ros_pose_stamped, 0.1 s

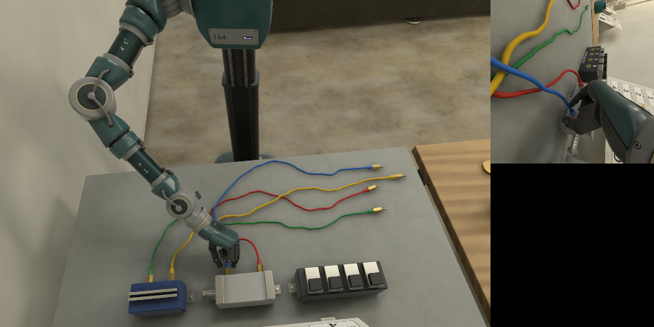R 632 32 40, 66 7 -75, -11 99 0, 12, tips 15 28 124, 15 67 127, 7 44 73, -10 41 65, -21 39 60. Base. Camera 843 141 910, -53 -8 -85, -10 99 -4
pose: {position: {x: 0.6325, y: 0.0321, z: 0.0403}, orientation: {x: -0.053, y: 0.933, z: 0.018, w: 0.356}}
gripper: {position: 0.0120}
thumb: {thumb_x: 0.0146, thumb_y: 0.0283, thumb_z: 0.1244}
index: {index_x: 0.0150, index_y: 0.0669, index_z: 0.1266}
middle: {middle_x: 0.0065, middle_y: 0.0436, middle_z: 0.0729}
ring: {ring_x: -0.0097, ring_y: 0.0408, ring_z: 0.0653}
little: {little_x: -0.0214, little_y: 0.0388, little_z: 0.0597}
base: {forward: 0.0000, left: 0.0000, turn_left: 0.000}

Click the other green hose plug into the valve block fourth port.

pose: {position: {x: 0.6214, y: 0.0283, z: 0.0679}, orientation: {x: -0.051, y: 0.932, z: 0.022, w: 0.358}}
gripper: {position: 0.0113}
thumb: {thumb_x: 0.0146, thumb_y: 0.0286, thumb_z: 0.1244}
index: {index_x: 0.0151, index_y: 0.0662, index_z: 0.1264}
middle: {middle_x: 0.0065, middle_y: 0.0436, middle_z: 0.0739}
ring: {ring_x: -0.0097, ring_y: 0.0398, ring_z: 0.0657}
little: {little_x: -0.0211, little_y: 0.0388, little_z: 0.0598}
base: {forward: -0.0001, left: -0.0001, turn_left: 0.000}
